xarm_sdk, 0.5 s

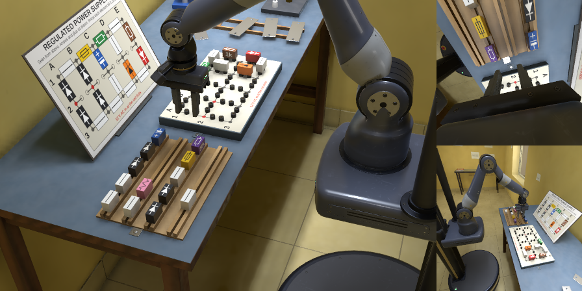R 519 33 92, 0 -1 -100, 100 -2 0, 36. Base. Camera 6 1090 909, 30 -72 -62, -94 -35 -4
arm.set_servo_cartesian([519.0, 33.1, 92.0, 180.0, 0.6, 89.0])
arm.set_gripper_position(276)
base.move(0.0, 0.0, 0.0)

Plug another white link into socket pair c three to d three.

arm.set_servo_cartesian([490.6, 155.8, 87.7, 180.1, 0.2, 89.0])
